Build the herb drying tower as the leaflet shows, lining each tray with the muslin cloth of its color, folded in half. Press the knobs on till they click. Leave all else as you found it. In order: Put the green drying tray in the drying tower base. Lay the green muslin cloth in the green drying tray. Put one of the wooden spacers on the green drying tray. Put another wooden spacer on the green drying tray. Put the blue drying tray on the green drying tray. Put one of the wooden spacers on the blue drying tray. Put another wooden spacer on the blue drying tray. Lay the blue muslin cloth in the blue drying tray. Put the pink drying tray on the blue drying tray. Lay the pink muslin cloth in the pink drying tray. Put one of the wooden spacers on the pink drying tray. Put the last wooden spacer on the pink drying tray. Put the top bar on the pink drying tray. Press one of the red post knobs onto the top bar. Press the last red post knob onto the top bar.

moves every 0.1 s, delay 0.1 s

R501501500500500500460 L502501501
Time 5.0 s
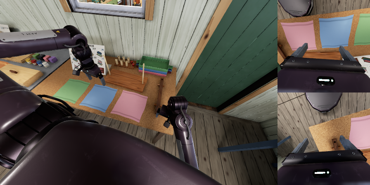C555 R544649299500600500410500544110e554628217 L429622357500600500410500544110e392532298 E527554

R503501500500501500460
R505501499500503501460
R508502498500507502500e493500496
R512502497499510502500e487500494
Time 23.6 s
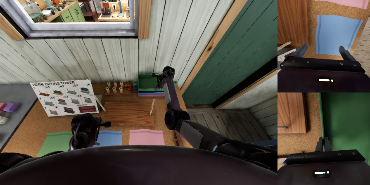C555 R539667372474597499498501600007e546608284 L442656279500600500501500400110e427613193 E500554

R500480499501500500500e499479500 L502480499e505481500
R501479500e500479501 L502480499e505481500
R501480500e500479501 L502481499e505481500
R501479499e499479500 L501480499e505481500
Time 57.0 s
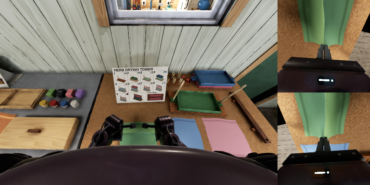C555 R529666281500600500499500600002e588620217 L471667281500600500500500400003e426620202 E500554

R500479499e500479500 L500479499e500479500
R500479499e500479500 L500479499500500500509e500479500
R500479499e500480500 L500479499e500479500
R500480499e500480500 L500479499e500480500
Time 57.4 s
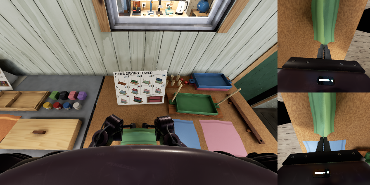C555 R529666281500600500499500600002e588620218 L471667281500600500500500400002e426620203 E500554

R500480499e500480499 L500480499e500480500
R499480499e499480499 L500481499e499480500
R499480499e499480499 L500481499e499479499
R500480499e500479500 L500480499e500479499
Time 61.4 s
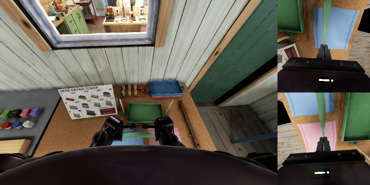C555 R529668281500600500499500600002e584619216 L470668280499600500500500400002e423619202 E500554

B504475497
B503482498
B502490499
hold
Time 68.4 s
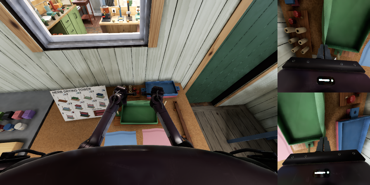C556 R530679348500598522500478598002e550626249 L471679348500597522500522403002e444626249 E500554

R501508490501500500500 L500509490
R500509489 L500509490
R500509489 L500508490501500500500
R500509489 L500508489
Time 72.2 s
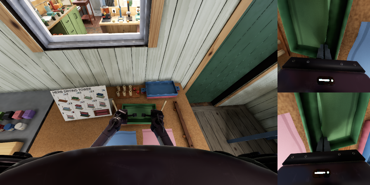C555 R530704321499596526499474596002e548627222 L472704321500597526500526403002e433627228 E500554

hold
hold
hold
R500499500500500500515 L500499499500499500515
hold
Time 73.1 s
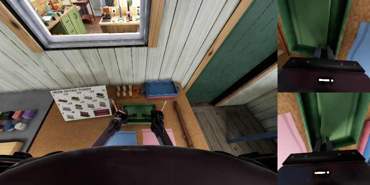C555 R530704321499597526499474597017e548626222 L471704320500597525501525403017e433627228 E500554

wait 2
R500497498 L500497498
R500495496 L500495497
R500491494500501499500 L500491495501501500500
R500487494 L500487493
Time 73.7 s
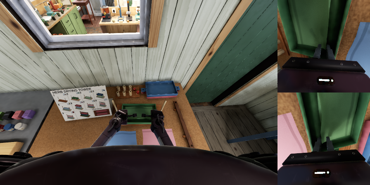C555 R530703320499597526499474597017e548626221 L471703320500597525501525403017e433627227 E500554

R500484492 L500484492e491498495
R500482490 L500482491
R500481491 L500481490
R500482490 L500481490
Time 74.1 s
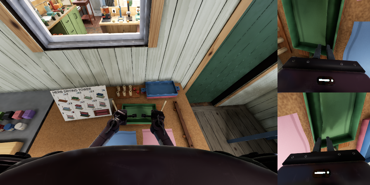C555 R530696317500597526500474597017e552626218 L471696317500596526500526404017e429626224 E500554

R500483489 L500482490
R501483489 L501483488
R500484487 L500484487
R500486484 L500486485
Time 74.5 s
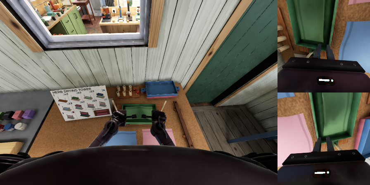C555 R530689313500596526500474596017e557626216 L471689313500596526500526404017e426624220 E500554

R500486483 L500487483
R500487483 L500487482
R501488483 L500487483
R501488482 L500488483
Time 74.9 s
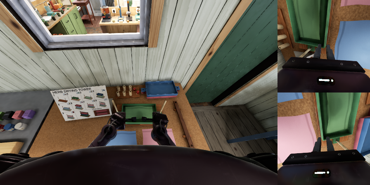C555 R530682306500596526500474596017e565624213 L471682305500596526500526404017e421622217 E500554

R500487483 L500488482
R500488484 L500488483
R500490485 L501489485
R500491487 L501491487
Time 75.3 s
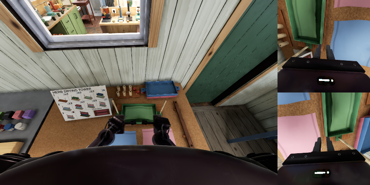C555 R530677299500596526500474596017e575623213 L471677298500596526500526404017e414619215 E500554

R500493491 L500494491
R500496494 L500496494
R500498496
L500499498
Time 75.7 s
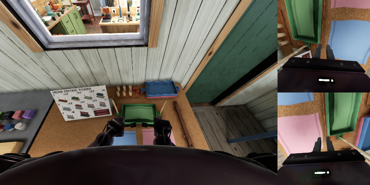C555 R530674294500596526500474596017e582621216 L471674294500596526500526404017e409617215 E500554

hold
hold
B500501500
B501508502
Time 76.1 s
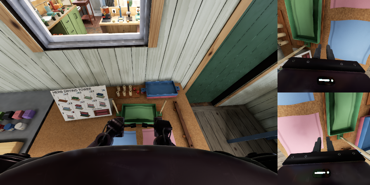C555 R530674294500597526500474597017e583621217 L471674294500597526500526403017e409617215 E500554

B504520504
L497500500500500500500 B507533507
B508544509
B509550511
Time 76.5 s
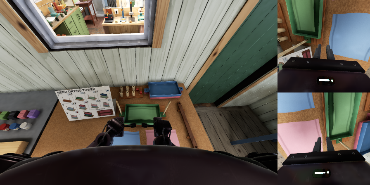C555 R528674294500597526500474597017e582621217 L470674294499596526500526404017e409617215 E500554

B510551511
B509547510
B507540508
B505528506
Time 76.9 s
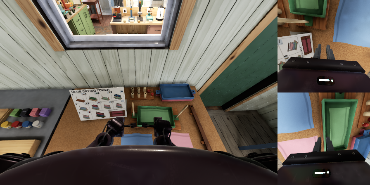C555 R531674294501597526500474597017e587621215 L472674294500597526500526403017e413617214 E500554

R505500498 B503514503
hold
hold
hold
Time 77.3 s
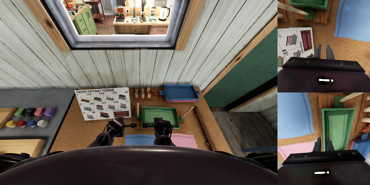C555 R531674294501597526500474597017e583621215 L472674294500597526500526403017e410617216 E500554

hold
L497500499
hold
hold
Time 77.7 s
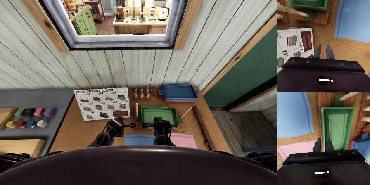C555 R530674294500597526500474597017e582621216 L471674294500597526500526403017e409617215 E500554

hold
hold
R501500499 L501500499
R500504499e500505500 L500504499e501505500
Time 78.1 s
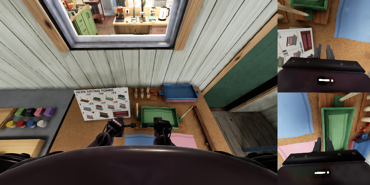C555 R530674294500597526500474597017e582621216 L471674294500597526500526403017e409617215 E500554

R499512499e500513501 L500512499e501513500
R500519499e498519499 L500519499e500519500
R501524500e493521493 L500524500e501521500
R501525500e492521491 L500525500e501521499
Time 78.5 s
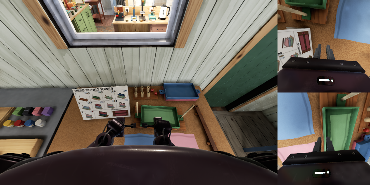C555 R530675294500597526500474597017e582620216 L471675294500597526500526403017e409615215 E500554

R500521499e497521497 L500521499e501520499
R500519499e500520500 L500519498e500520499
R500519499e500520500 L500519498e500520500
R500520499e499520500 L500520499e500520500
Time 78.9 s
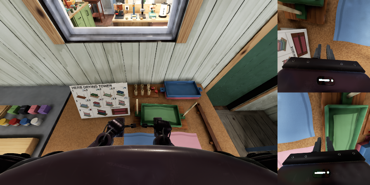C555 R530676294500597526500474597017e580620214 L471676294500597526500526403017e409616215 E500554

R500519499e500520501 L500519499e500520500
R500516499e505520505 L500516499e500520500
R500510499e512517512 L500510499e499518501
hold
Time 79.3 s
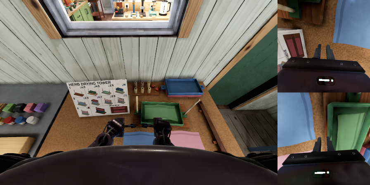C555 R530675294500597526500474597017e580620214 L471675294500597526500526403017e409616215 E500554

hold
hold
hold
R500500499
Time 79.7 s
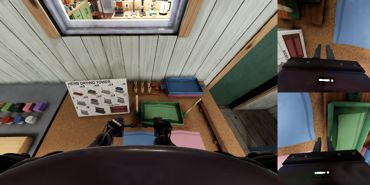C555 R530674294500597526500474597017e583621217 L471674294500597526500526403017e409617215 E500554

R501499500500499500525 L500500500500500500531
R501498500501498500500 L499499499
R501496500501496499500 L498498498
R501494501502494498500 L496498497499500500500
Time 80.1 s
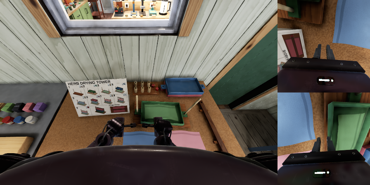C555 R530673294500596527498473596029e582621216 L471674294500597526500526403017e409617215 E500554

R501492502502491498500 L495498497
R502490502502488497500 L494497497499500500500
R503488502503487497500 L493496497499500500500
R503488503503487497500 L493496496499500500500
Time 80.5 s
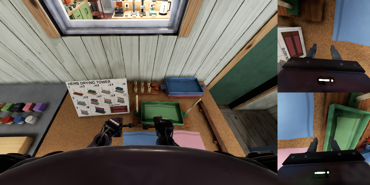C555 R531669296500595530482471594042e587620218 L468673293500597524500524403048e411616211 E500554

R502489503503487497500 L492496496499500500500
R502490504503487497500 L492497496498500500500
R502491506503487497500 L493496496
R503492509504488496500 L493496496499500500500
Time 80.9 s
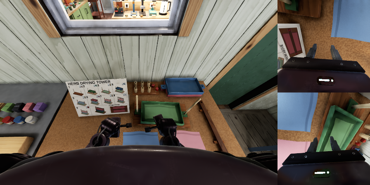C555 R532665298497594534462468587042e590618217 L465671292500598522500522402048e414616205 E500554

R503492510504488495500 L492497496
R504493512504488495500 L492496497499500501500
R504494513504488495500 L492496497499500501500
R503494512504488495500 L492496496498500500500
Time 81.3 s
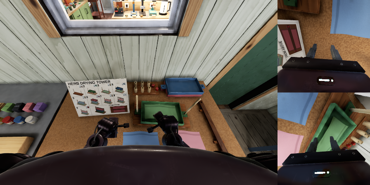C555 R533662303497592539444467576042e590618216 L462669290500598521500521402048e416615201 E500554

R503494511505488495500 L492496495
R504494512505488495500 L493496496499500500500
R504494512504488495500 L493496496
R503494512504487495500 L492496497499499500500
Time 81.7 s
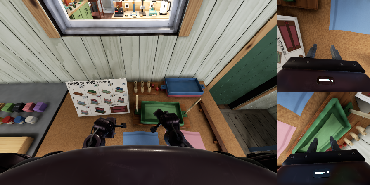C555 R535660308497590544430467564042e587618214 L459668289500598518500518402048e421614197 E500554

R503494513504488495500 L491497497498499500500
R503494512504488495500 L492497496498500500500
R503495512504488495500 L493496496
R503495513504488496500 L492496496499500501500
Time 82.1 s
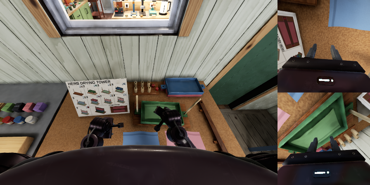C555 R536657315495587548416470545042e581620210 L455666288500599516500516401048e426614194 E500554

R500495516505488496500 L492496496
R496497519505488495500 L492496496499500500500
R492500524505489495500 L492496496498500500500
R489504529505490495500 L493496496
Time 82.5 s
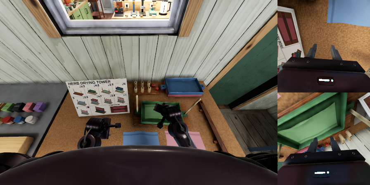C555 R535656323492584553407474526042e573622210 L451665286500599514500514401048e430613191 E500554

R485506533505490495500 L493497496499500500500
R483506535505491495500 L492497496498500500500
R482506534506491495500 L492496496e512500498
R482506534506490494500 L492496497499500500500e511500498
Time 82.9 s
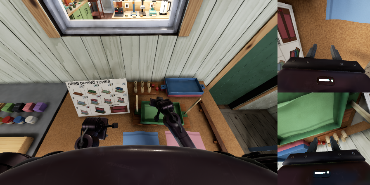C555 R528659338490581558402480511042e571626223 L448663285500599512500512401048e434612189 E500554

R482506534505490494500 L493496496499500500500e510500498
R482506534505490495500 L493496496499500500500e508500499
R482506535506490496500 L492496496498500500500e508500500
R482506535506490495500 L492496496e508500500
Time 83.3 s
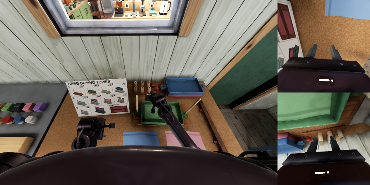C555 R520662354488577563401489494042e570627238 L444662283500600510500510400048e439612188 E500554

R482507534505491495500 L493496496499500501500e507501500
R483508533505491495500 L493496496499500501500e507501500
R484511532505491496500 L493496496499500500500e507501501
R487516529503494498500 L492496496498500500500e507501502
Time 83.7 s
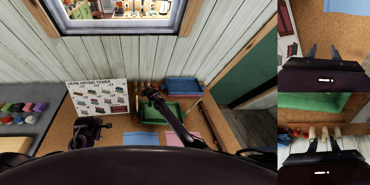C555 R513666370484573566402498479042e566625252 L441660282500600508500508400048e443612187 E500554

R490520525501498499500 L493497496e506502503
R493521520 L494497497499499500500e505502502
R496518515 L495497497
R498512510 L497498497
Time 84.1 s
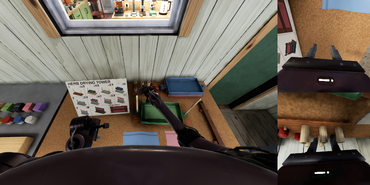C555 R509675380483572567403500476042e560622263 L438659281500600506501506400048e446612187 E500554

R499508505 L499499498
R500503501
L500499499
hold
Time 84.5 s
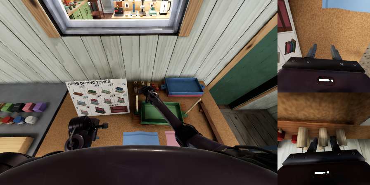C555 R508678383483572567403500476042e557621266 L438658280500600506501506400048e447612188 E500554

hold
R501500499500500500495
hold
R500499499
hold
R500499499501500500495
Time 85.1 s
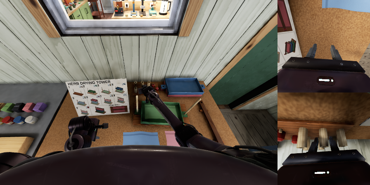C555 R508678383483572567403500476037e557621266 L437658280500600506501506400048e447612187 E500554

hold
R501499499500500500495
hold
R500499499500500500495
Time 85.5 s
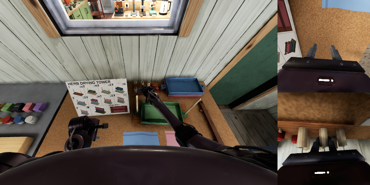C555 R508678383483572567403500476027e557621266 L438658280500600506501506400048e447612188 E500554

R500499499
hold
hold
R501498499 L500498499
R501493499500500500505e502493502 L500493499e498496503
